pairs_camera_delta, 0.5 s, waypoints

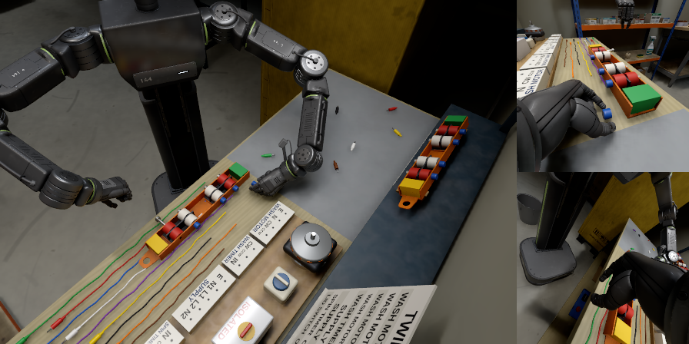R -383 78 917, -1 61 79, 63 -62 48, 15, tips 12 20 104, 13 59 106, 6 37 62, -8 34 55, -18 33 50. L -9 38 1076, -51 15 85, 62 -62 48, 17, tips 13 -19 105, 12 -60 105, 5 -37 62, -8 -34 55, -18 -33 50. Base. Camera 1748, 1 -61 -79

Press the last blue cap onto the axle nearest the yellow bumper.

R: position x=+28 y=+13 z=+28 rotation rx=-5.3 ry=+5.3 rz=-3.5 grip=-8 thumb thumb_x=+0 thumb_y=+4 thumb_z=+1 index index_x=+0 index_y=-7 index_z=+0 middle middle_x=+0 middle_y=+0 middle_z=+0 ring ring_x=+0 ring_y=+0 ring_z=+0 little little_x=+0 little_y=+0 little_z=+0 | L: position x=+0 y=+0 z=+0 rotation rx=-5.7 ry=+5.8 rz=-3.8 grip=+1 thumb thumb_x=+0 thumb_y=+0 thumb_z=+0 index index_x=+1 index_y=+0 index_z=+0 middle middle_x=+0 middle_y=+0 middle_z=+1 ring ring_x=+0 ring_y=+1 ring_z=-1 little little_x=+0 little_y=+0 little_z=-1 | base forward=+0 left=+0 turn_left=+0.0
